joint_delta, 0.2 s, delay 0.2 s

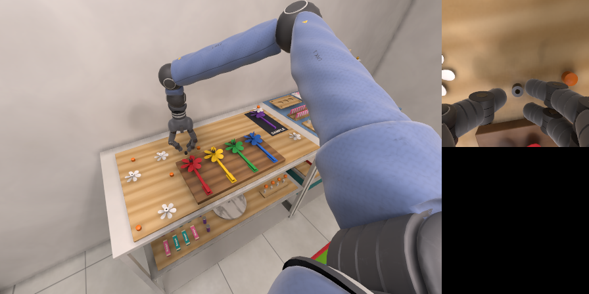R joints 108 31 -122 95 -66 13 -105, 820 -201 56, 0 1 -100, -21 -98 -1, 19, tips 0 -22 177, 15 20 178, -15 20 178. Torso joints 631. Base. Head -28 41. Camera 132 -45 658, 66 -35 -66, -47 -89 0

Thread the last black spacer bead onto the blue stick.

R487499499498508489500501t500500500i500500500m500500500
